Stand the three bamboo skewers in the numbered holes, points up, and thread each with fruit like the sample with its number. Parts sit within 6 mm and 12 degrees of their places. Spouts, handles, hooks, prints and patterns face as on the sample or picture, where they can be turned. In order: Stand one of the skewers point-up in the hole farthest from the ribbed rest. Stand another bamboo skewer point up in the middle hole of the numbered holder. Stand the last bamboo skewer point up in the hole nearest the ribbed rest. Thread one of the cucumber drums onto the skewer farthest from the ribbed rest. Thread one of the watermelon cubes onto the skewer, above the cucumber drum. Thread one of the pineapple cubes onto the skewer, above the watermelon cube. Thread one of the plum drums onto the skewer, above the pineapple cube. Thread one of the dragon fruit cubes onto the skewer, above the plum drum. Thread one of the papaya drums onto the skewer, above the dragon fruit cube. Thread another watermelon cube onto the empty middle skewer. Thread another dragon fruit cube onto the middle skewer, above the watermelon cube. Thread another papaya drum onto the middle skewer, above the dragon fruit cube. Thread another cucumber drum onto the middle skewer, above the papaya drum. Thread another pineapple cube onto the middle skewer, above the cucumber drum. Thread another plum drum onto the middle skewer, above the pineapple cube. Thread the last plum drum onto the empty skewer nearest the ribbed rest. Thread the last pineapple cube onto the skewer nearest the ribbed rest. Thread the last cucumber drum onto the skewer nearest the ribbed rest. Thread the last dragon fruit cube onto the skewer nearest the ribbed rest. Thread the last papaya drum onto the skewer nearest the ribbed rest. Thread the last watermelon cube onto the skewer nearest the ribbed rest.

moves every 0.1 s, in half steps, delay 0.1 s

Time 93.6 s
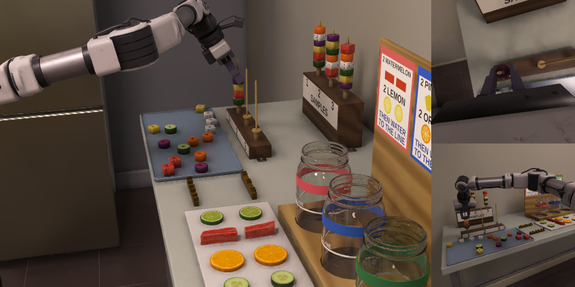C523 R512630667549587509518500402041e455581575

hold
hold
hold
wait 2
R487500497
R473500496500500500492
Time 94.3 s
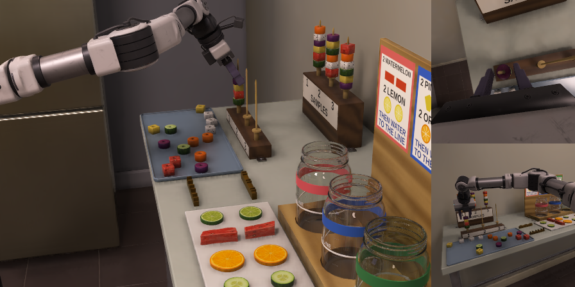C523 R512630667549587509518500402044e455581575

R455504495
R442516499
R440542513500502500500
R446568528499504502500
R456578539
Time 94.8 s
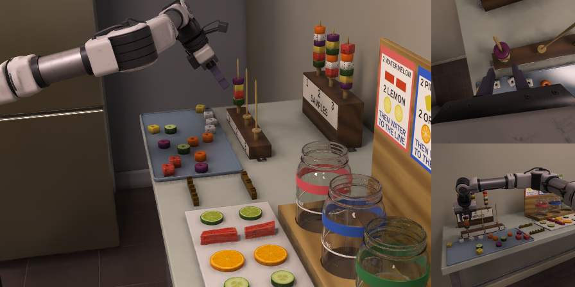C523 R500634667550586509517500402036e455581572

R464572538500502500500
R472550529
R479530519500502500500
R490512510
hold
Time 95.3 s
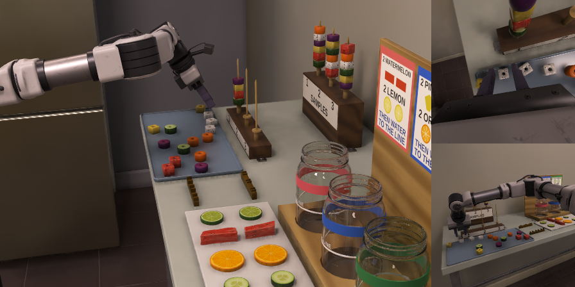C523 R491650675550587507515500401036e456588581

R501500498
hold
R500502500
R500510500
R500522500500498500500
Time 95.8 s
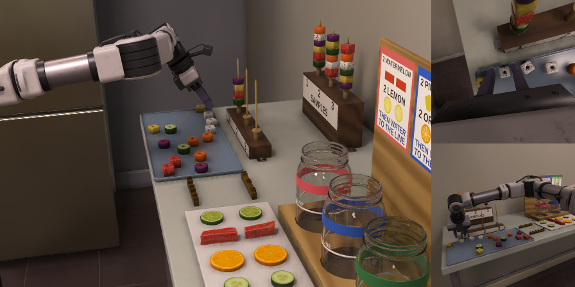C523 R491650675549587507515500401036e456588581

R500534500
R500538500500500500483
R500526500
R500510500
hold
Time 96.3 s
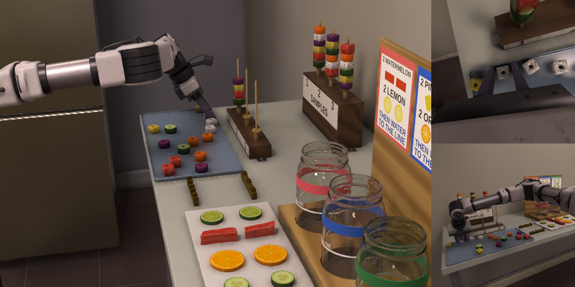C523 R491658675549587507516500401036e456592581

hold
hold
R500500500500500500495
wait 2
R500490500
R500476500
R501452498
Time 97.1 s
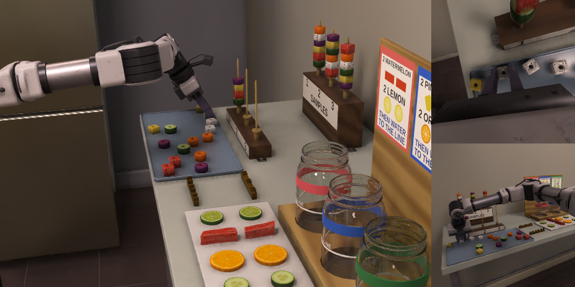C523 R491656675549587508516500401023e456591581

R504432495500498500500
R509414489
R517406483
R524402480500498500500
R527404476
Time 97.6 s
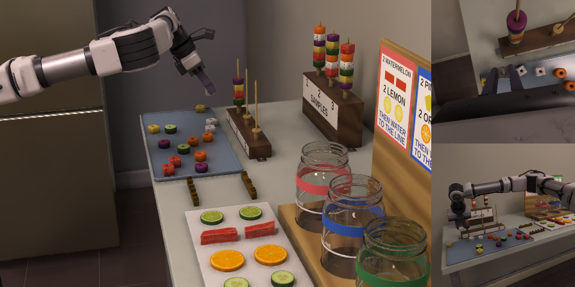C523 R494633672549587509517500401023e455580576

R529406474
R531408474
R536418480
R539434483500498500500
R534458489
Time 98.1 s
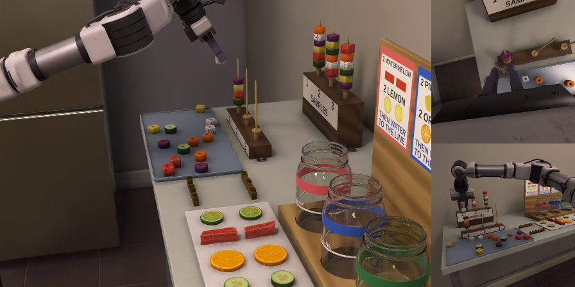C523 R502612667549587509518500402023e452572573

R526478493
R513490497
hold
R500500500
hold
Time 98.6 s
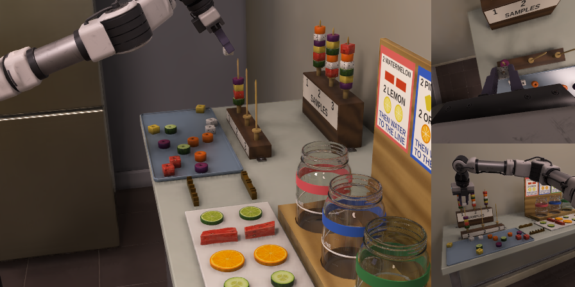C523 R506608665549587509518500402023e452570573

R503502500
R513502503
R526504506
R529508505
R525512504
R516514503
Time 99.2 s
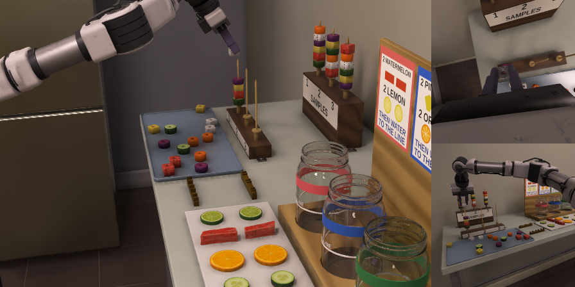C523 R511609666549587509518500402023e452571575

R506518502
R500524500
R500528500
R500540500
R500552500
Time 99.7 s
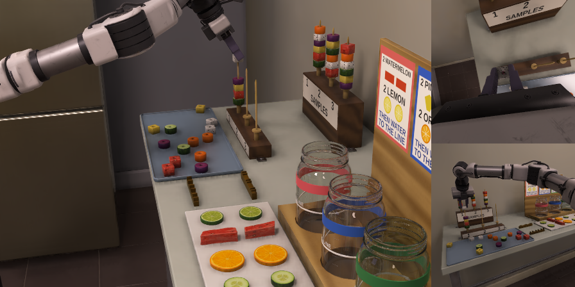C523 R513614666549586510518500402023e453574576

R500554500
R500546500
R500534500
R501526498
R501516498
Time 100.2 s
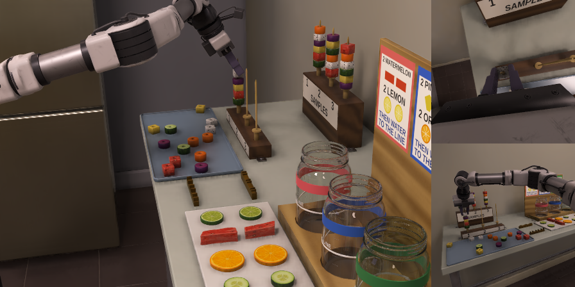C523 R512625667549586509518500402023e454579575

hold
hold
R500506500499500502514
R500504500
hold
hold
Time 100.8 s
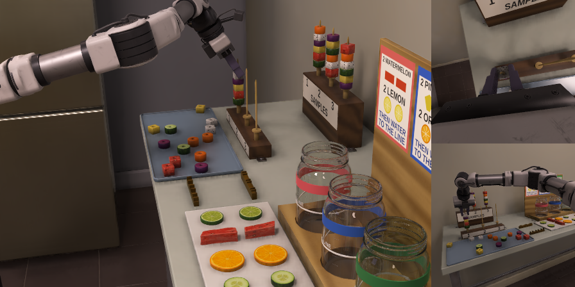C523 R513625667549586509518500402024e454579575

hold
R500498500
hold
hold
hold
R487498497
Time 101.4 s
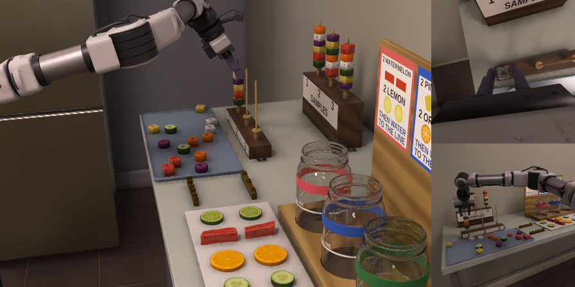C523 R513626667549587509518500402037e454579575

R472500493500500500503
R451506484
R437516470
R443536446
R457556426
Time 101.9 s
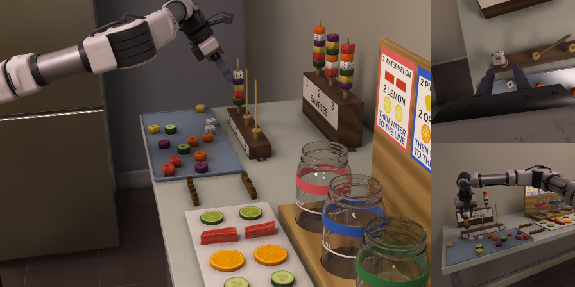C523 R503627663549586509518500402040e454578569

R465570415
R468570415
R470566419
R474560427
R482544446
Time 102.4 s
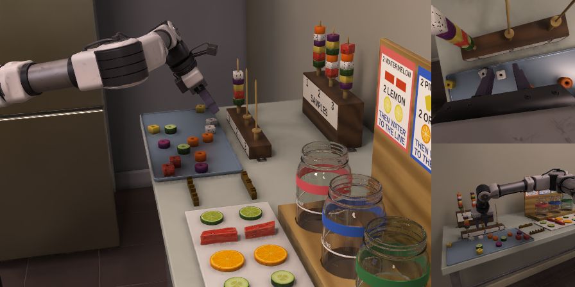C523 R493645640549586509518500402040e451584543

R488528467
R494512485
hold
hold
hold
